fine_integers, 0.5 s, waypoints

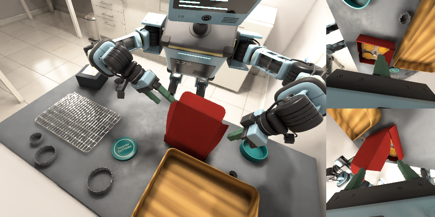R 559 -73 192, 1 76 -65, -44 -58 -68, 92. L 625 188 154, -13 -41 -90, 95 -32 0, 0. Base. Camera 981 3 628, -65 -12 -75, -24 97 6
55920,-7252,19194,-22289,5241,2265,9167,62540,18814,15444,22956,16549,-5191,0,0,0,0

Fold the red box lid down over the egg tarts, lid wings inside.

56827,-3959,19199,-22260,5286,2187,9167,62552,18860,15439,22935,16543,-5208,0,1,9,0
